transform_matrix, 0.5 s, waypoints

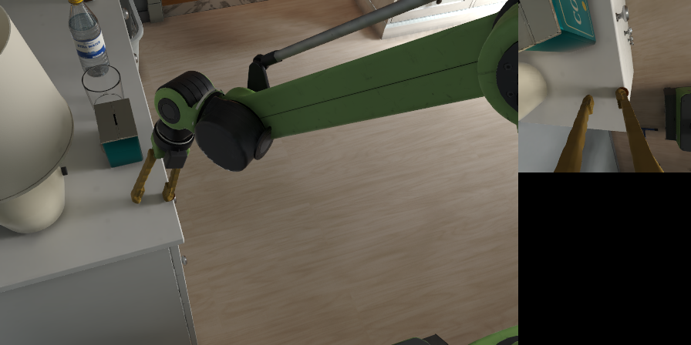R 598 523 887, -1 33 -94, 0 -94 -33, 45. Camera 58 525 1722, 52 -21 -83, -31 -95 5
matrix: 1.000 0.000 -0.006 0.598 0.002 -0.944 0.331 0.523 -0.006 -0.331 -0.944 0.887; gripper: 0.045

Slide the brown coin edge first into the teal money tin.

matrix: 1.000 0.000 -0.004 0.599 0.002 -0.935 0.355 0.521 -0.003 -0.355 -0.935 0.891
